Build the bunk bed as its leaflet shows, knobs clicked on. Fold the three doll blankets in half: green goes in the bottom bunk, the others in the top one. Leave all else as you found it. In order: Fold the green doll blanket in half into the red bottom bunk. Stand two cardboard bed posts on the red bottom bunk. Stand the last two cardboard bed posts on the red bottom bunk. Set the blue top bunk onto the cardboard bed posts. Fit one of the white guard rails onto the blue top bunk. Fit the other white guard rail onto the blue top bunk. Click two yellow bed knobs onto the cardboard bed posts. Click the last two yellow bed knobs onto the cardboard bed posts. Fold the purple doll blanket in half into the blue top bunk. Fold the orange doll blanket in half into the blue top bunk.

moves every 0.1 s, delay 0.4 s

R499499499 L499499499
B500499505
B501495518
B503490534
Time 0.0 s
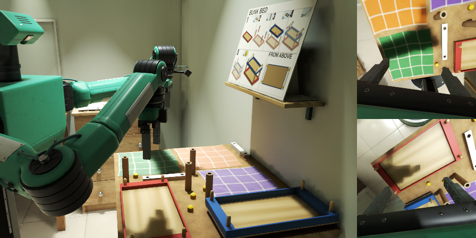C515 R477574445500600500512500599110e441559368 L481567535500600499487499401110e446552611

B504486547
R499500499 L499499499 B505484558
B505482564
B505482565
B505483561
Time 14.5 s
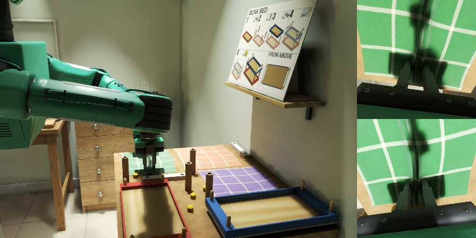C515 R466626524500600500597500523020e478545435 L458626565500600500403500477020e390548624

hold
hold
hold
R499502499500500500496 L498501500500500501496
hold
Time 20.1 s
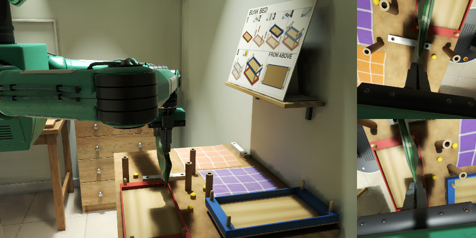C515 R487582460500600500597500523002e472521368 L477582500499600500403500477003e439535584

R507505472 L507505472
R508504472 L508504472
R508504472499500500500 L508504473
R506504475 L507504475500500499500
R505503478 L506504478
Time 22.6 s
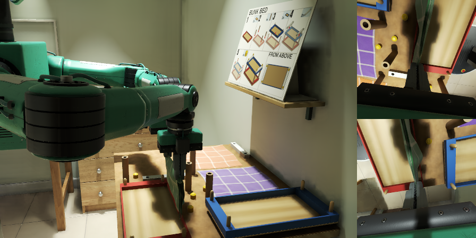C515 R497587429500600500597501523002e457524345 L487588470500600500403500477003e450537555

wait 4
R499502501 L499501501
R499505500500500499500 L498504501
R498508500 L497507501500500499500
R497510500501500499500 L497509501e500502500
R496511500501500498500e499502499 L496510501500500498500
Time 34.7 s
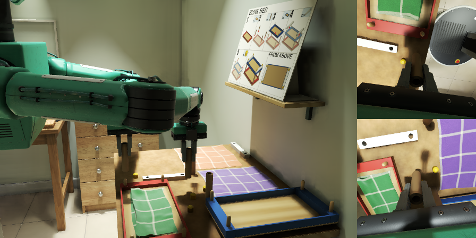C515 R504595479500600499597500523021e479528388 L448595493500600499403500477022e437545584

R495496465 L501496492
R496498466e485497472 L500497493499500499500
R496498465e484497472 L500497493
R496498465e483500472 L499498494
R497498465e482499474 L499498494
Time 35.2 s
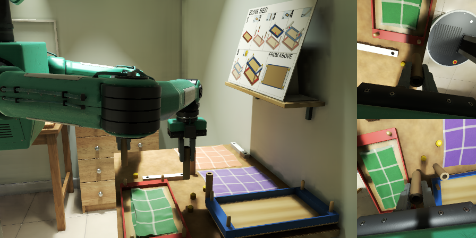C515 R502588458500600500597500523021e472525367 L449589486499600500403499477021e442542577

R497499464 L500498494
R497498463 L500498495
R497498463 L500498496
R497499464 L499499496
R498499466 L499499497
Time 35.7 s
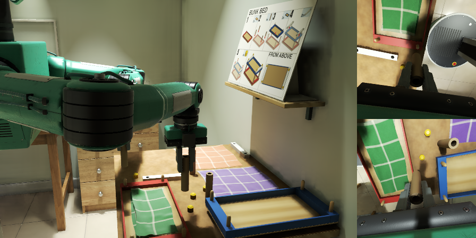C515 R501588438500600500597500523021e461524351 L449588482500600499403500477021e443541574

R498498469 L499499498
R498498476
R499499484
R499499492
hold
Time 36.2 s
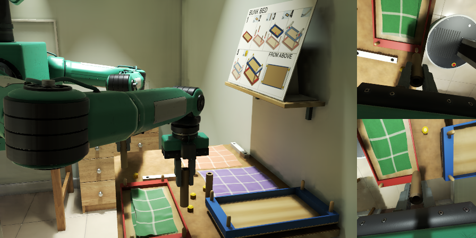C515 R500588417500600500597500523021e449525337 L450588479500600499403500477021e444541572

hold
R499502501 L499502500
R499505501 L499506500501499500500
R498509501 L499510500
R498511501499500500500 L499512500
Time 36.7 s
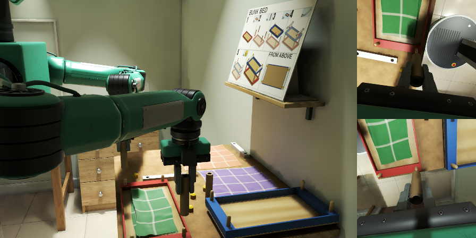C515 R500588411500600500597500523021e446525335 L450588479500600499403500477021e444541572

R499512501 L499513500
R499512501 L499512501
R499510501e502500501 L498510501
R499506500 L498507500
R499502500
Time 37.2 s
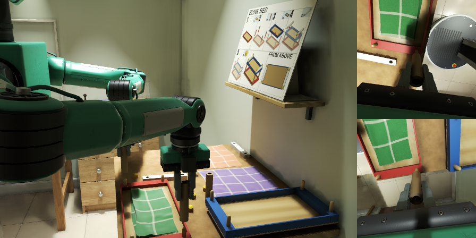C515 R500593411500600499597500523021e447527336 L450593478500600500403500476021e444544571

L499500501
hold
hold
hold
R498501501 L498501501500501501500
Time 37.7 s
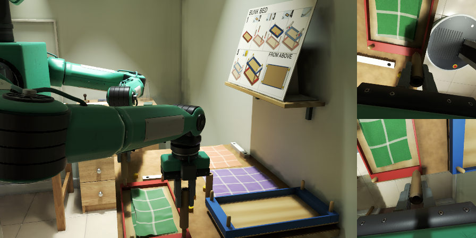C515 R500597411500600499597500523021e447527336 L450597479500600500403500476021e443546571

R498503501 L498504501
R499504501 L499505501
R499504501 L499504501
R498504500 L498504501
R498504500 L498504501
R499504501 L499504501
R499504501 L499505501
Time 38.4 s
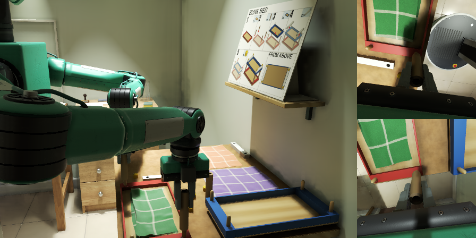C515 R500599411500600499597500523021e447528336 L450599479499600500403499477021e443548571

R499503501 L498505501
R499503501 L498504501
R499504501 L498504501
R498504500 L498505501
R498504500 L498505501
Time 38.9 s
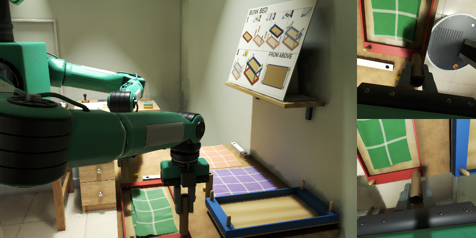C515 R500602411500600499597500523021e448529336 L450602479499600500403499477021e443549571

R499503501 L499504501
R499503501 L499503501
hold
hold
R499502501501500500524 L499502501501501501524
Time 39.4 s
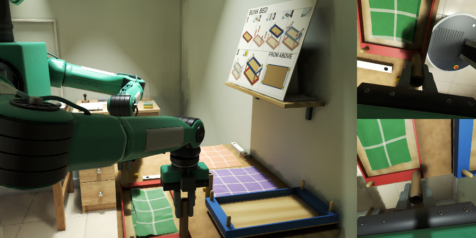C515 R500604411500600499597500523021e448529336 L450604479500600500403500476021e442550571

R499501501502500501500
hold
L498498501
R498497501
hold
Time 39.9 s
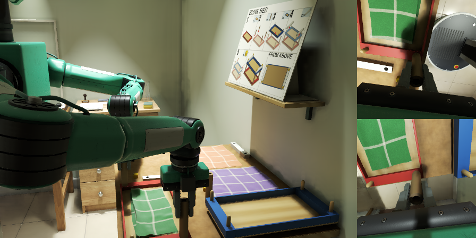C515 R500605411499600500597501523044e448530336 L450605479499600501403499477042e442551571

hold
hold
R499490501 L500490500500500499500
R499479501499500499504 L500480500500500499504
R498471500 L499472500
R499469501 L500469501499499499500
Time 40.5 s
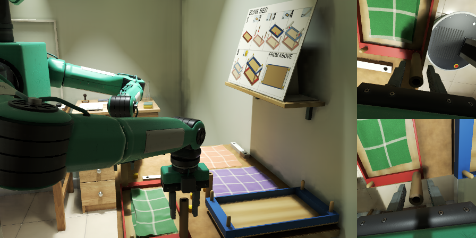C515 R500604411499600501597500523045e447530336 L450604479499600501403499477045e442551571

R502473505 L504474504
R504481512 L510481509
R510487524e521494518 L523487517
R514491534499500500500e528493527 L534492525
R514495537 L537495527
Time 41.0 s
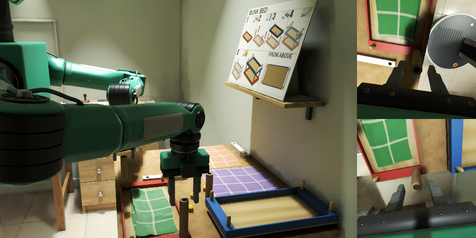C515 R500592411500600500597500523049e447526336 L450592479500600500403500477049e444544572

R513497535 L536497525
R512498532 L534498522
R511500530 L533501521e496496509
R511502530 L533502521e497496507
R511503530 L533503521e498499504
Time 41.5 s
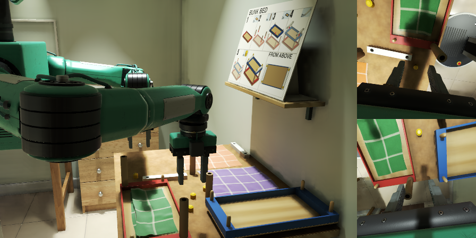C515 R507587427500600499597500523049e460524349 L466587490500600499403500477049e441539580

R511505529 L533505521e499500502
R510506529 L534506520
R510508529 L534507520
R510509527 L533508519
R508510525 L531510517
